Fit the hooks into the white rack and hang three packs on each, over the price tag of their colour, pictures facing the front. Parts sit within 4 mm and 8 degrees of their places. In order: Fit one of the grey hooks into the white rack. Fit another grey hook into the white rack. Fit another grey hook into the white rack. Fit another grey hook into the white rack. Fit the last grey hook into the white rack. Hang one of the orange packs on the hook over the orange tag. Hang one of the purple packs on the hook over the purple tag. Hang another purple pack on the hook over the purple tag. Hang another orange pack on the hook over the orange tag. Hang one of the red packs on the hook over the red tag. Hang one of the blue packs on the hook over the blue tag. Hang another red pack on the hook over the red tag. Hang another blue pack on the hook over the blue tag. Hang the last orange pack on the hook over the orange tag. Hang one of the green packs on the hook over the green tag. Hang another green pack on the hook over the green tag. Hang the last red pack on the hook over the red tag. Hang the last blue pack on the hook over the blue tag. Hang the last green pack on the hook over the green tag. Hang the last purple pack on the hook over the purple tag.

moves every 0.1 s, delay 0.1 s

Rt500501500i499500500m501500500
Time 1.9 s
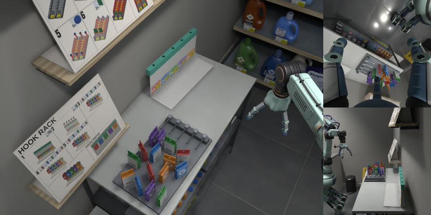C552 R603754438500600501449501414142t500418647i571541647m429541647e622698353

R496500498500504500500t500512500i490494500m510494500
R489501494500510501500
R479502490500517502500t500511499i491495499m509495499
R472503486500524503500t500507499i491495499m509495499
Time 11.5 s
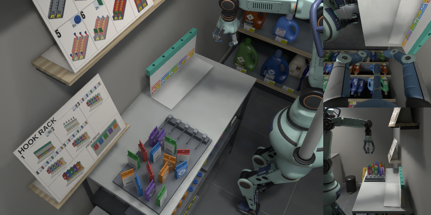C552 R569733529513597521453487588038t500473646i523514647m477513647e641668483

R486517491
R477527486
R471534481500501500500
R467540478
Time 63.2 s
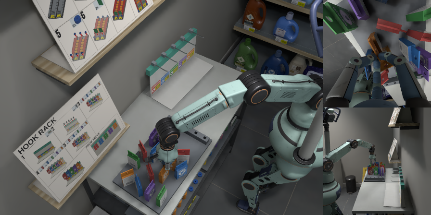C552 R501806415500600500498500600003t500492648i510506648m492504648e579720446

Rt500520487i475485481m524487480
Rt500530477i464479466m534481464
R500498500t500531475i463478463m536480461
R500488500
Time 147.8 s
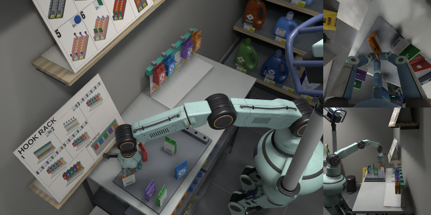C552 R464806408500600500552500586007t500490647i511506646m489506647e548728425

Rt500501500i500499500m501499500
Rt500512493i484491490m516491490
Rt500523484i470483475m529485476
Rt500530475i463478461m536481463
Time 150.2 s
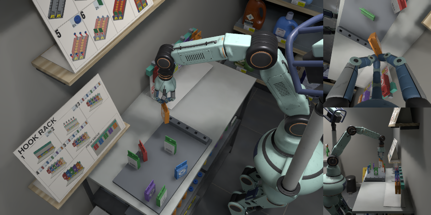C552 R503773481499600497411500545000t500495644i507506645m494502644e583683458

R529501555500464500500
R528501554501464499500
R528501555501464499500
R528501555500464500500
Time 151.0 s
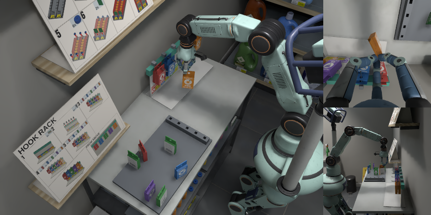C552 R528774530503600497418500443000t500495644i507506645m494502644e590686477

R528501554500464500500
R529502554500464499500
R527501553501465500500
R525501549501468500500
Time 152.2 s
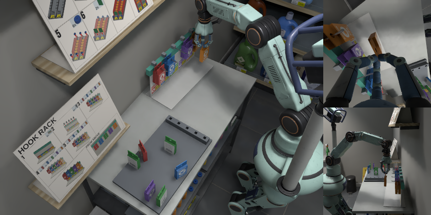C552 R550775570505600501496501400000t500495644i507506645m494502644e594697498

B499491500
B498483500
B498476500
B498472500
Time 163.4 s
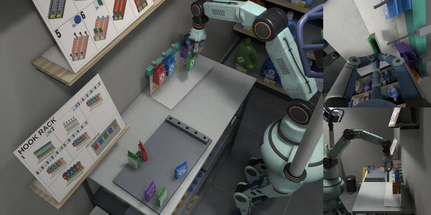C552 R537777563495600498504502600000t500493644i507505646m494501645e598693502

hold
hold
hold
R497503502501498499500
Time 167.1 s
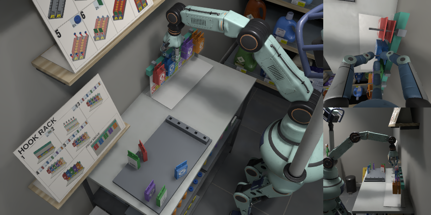C552 R506772540491599505443491581018t500483646i515509646m485508646e584697490

R476506441502471502500
R477508442502471502500
R477509442502471502500
R477510442501471503500
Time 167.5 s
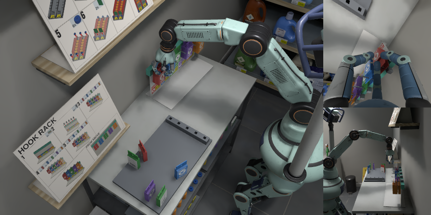C552 R495775515487599505414487549018t500483646i515509646m485509646e582694479

R477511443500471503500
R477511443500471503500
R476511443500472503500
R476510442500471503500
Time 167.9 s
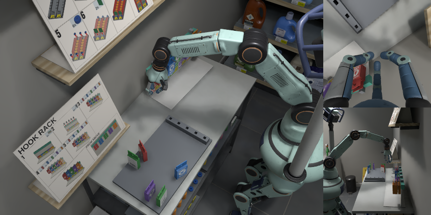C552 R485780489482598499402483507018t500483646i515509646m485509646e577696471

R477511443500471503500
R477511444500472504500
R477511443499471504500
R477511443498471503500
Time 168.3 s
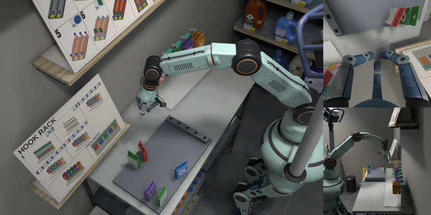C552 R474784464480598492409478465018t500483646i515509646m485509646e570704462

R476511443498471503500
R477512445498472503500
R479517451498475503500
R483521460498480503500
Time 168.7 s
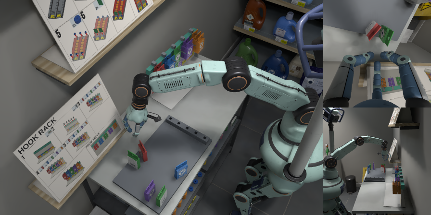C552 R464789439483597481433475431018t500483646i515509646m485509646e560720453

R490523476499488502500
R496522492
R499514500
hold
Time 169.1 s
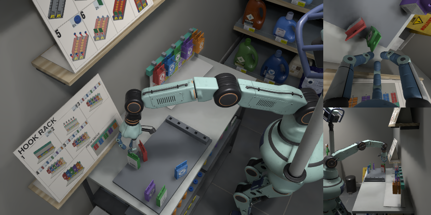C552 R460799431484596478444473421018t500483646i515509646m485509646e556729450

hold
hold
R500507500500499500500
R500514501
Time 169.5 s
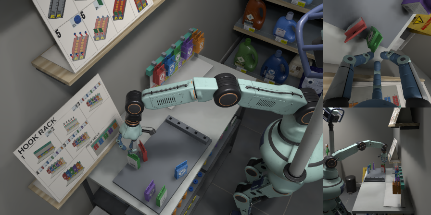C552 R460799431484596478444473422018t500483646i515509646m485509646e556729450

R500516501499499500500
R499513500t500504500i496498500m504498500
R500507500500500500500
R500502500t500504500i496497500m504497500
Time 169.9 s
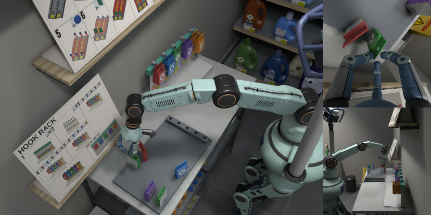C552 R460806431484596477446472421015t500485646i514508647m487508647e556731451

Rt500504500i496497500m504497500
Rt500504500i496497500m504497500
Rt500505500i496497500m504497500
Rt500499500i495497500m500500499
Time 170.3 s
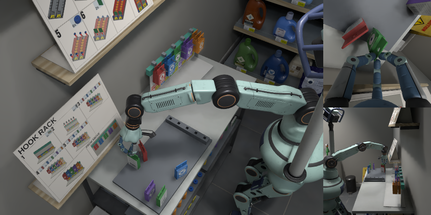C552 R460806431484596477445472421006t500488647i510506647m491506647e556731451

Ri495497499
Rt500508496i491494494m510494494
Rt500522488i477486481m525485483
Rt500532479i467480466m535479468
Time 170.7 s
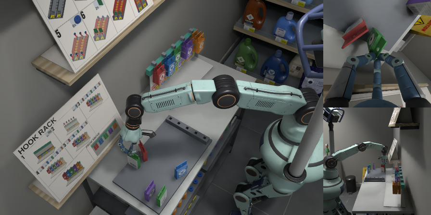C552 R460806431484596477445472421002t500489647i505504646m493505645e556731451

Rt500533476i465479462m536478463
R500498500
R500488500m534479464
R500474500
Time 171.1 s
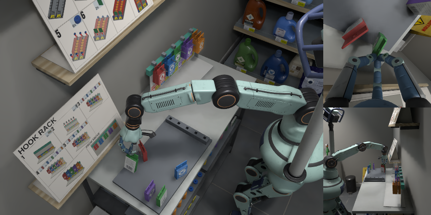C552 R460805431484596477445472421000t500491646i505503646m496504645e556730451

R500459500
R501448501
R505443506500502499500
R510445515501505499500
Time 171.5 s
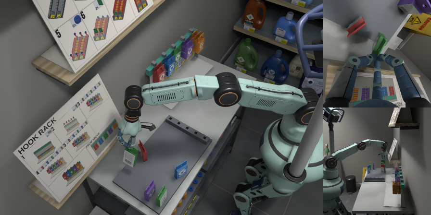C552 R460786431484596477445472421000t500491646i505503646m496504645e558725451

R518460531502511498500
R527478544502516497500
R532491551502518497500
R533498553502519497500
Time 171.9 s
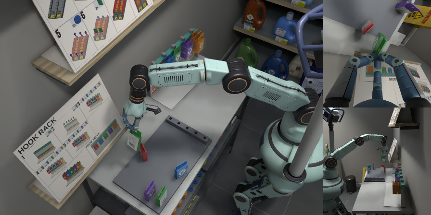C552 R469772446483597483431476432000t500491646i505503646m496504645e569705458

R533501553502520497500
R532501553502520496500
R532501553502519496500
R532502553501519496500
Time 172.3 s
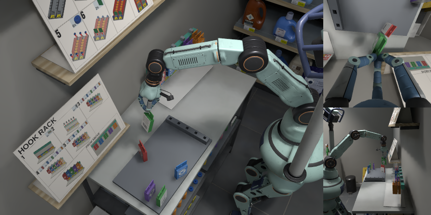C552 R484772470483598490413480455000t500491646i505503646m496504645e580692466

R532502553501519496500
R532501553501519496500
R531501553501519496500
R532502553501519496500
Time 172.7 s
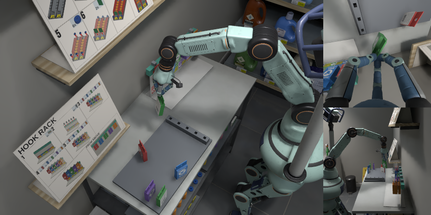C552 R498773493486599495403485482000t500491646i505503646m496504645e589687474

R532502553500520496500
R532501553500520495500
R532501554500519495500
R531502553500519496500
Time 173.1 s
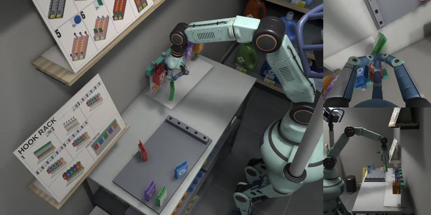C552 R513774516491600498401491512000t500491646i505503646m496504645e594685482

R531502553499519497500
R532501554499519497500
R531501553499519496500
R530503553499519496500
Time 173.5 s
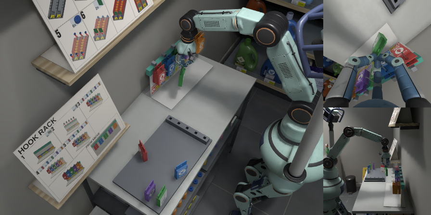C552 R527774540495600498408496539000t500491646i505503646m496504645e597687491

R526504551499518497500
R519505546499515498500
R505507534499509499500
R494508521500504499500
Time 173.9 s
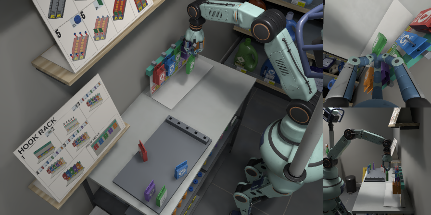C552 R537776561498600497420500561000t500491646i505503646m496504645e596695502

R492506509
hold
hold
hold
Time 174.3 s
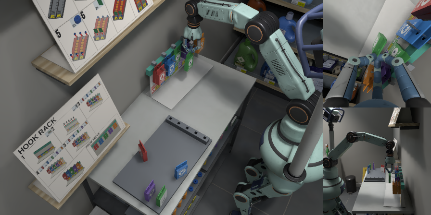C552 R535778564499600497422501562000t500491646i505503646m496504645e594698504

R498503503500503501500
R496506506501505501500
R494505506501504501500
R493502506500502501500
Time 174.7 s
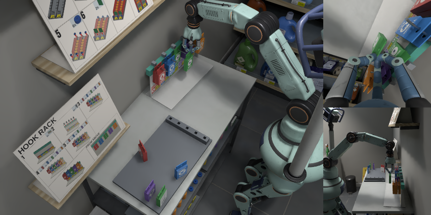C552 R534780566498600498424500566000t500491646i505503646m496504645e593699506

R491501507
R490501508
R487502510
R484501513
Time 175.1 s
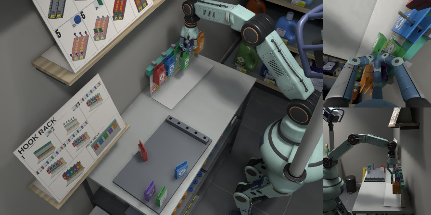C552 R530780569497600497425500566000t500491646i505503646m496504645e590705509

R484501512
R488502510
R494501505
hold
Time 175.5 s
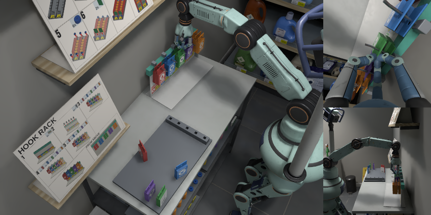C552 R524781574497600497425500566000t500491646i505503646m496504645e586715513

R500499500
hold
Rt500525483i472483474m527483475
Rt500509495i489494493m511493493
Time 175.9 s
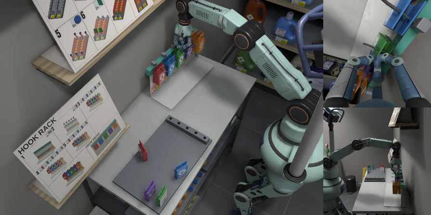C552 R524781574497600498425499566000t500491646i505503646m496504645e586715513

Rt500499500i501500500m499500500
Rt500497500i502501500m498501500
Rt500497500i503502500m497502500
hold
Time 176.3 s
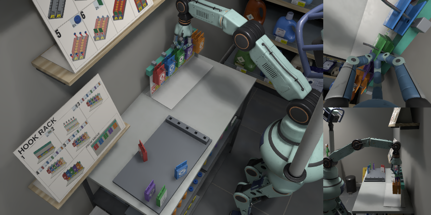C552 R524781574497600498425499566005t500487647i508505646m493505645e586715513

Rt500499499
Rt500500499i502501500m499500500
R500498500t500501500i503501500m497501501
R500488500t500500501
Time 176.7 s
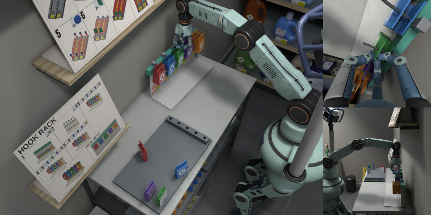C552 R524781574497600498425499566008t500487646i510506646m491506645e586715513

R499477496500501500500t500496501i505503501m494502501
R494477480500508500500m495502501
R488482462500515499500
R483490448500520499500
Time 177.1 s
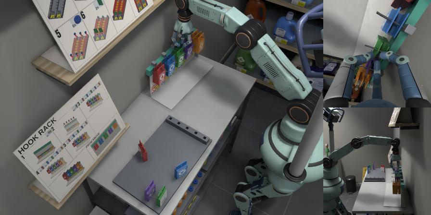C552 R521772566497600498433499575017t500483647i514509647m486508647e586708507

R481497441500524499500
R481501439500525499500
R480503439500525499500
R480505438500525500500
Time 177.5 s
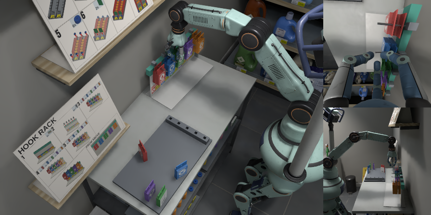C552 R512772540498600500465499594018t500483647i515509647m486509647e586697493

R480506439499524500500
R480507439499525500500
R480509440500525499500
R480510440500525499500
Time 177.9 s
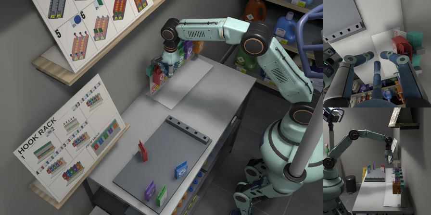C552 R503775513498600501501499600018t500483647i515509647m486509647e583694481

R480511441499524500500
R481512441499524500500
R481512440499525500500
R480512440499525500500
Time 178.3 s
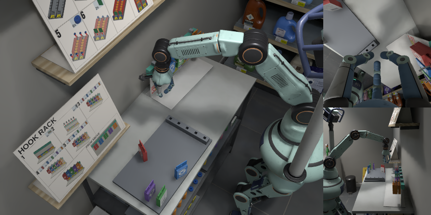C552 R494780487499600501537499593018t500483647i515509647m486509647e578696470

R480512440499525500500
R480512441499525500500
R480511441500525500500
R480512440500524500500
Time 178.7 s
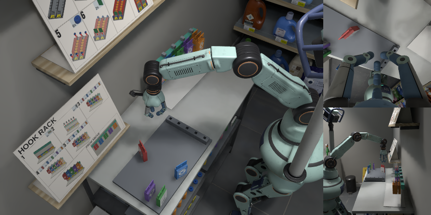C552 R485785461500600501569499573018t500483647i515509647m486509647e570703459

R481513441499524500500
R483517447499522500500
R486521457499518500500
R492524476499510500500
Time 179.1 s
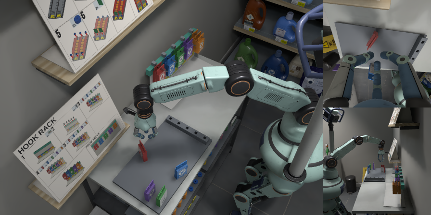C552 R478793438501600500588499547018t500483647i515509647m486509647e563715448

R497523492499504501500
R499514499
hold
hold
